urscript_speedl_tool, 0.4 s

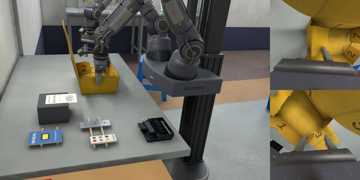R -207 404 1312, -1 100 -1, -94 0 35, 65. L -149 449 1099, -12 96 25, -22 -27 94, 49. Base. Camera 523, 2 41 91, 100 -6 0

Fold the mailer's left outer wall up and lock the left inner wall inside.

speedl(in_tool([-0.003, -0.003, 0.001, 0.03, -0.01, -0.72]), a=5) # right
rq_move(76) # right
speedl(in_tool([0.001, 0.000, -0.001, 0.00, 0.00, 0.00]), a=5) # left
rq_move(144) # left
set_base([0.000, 0.000, 0.000])
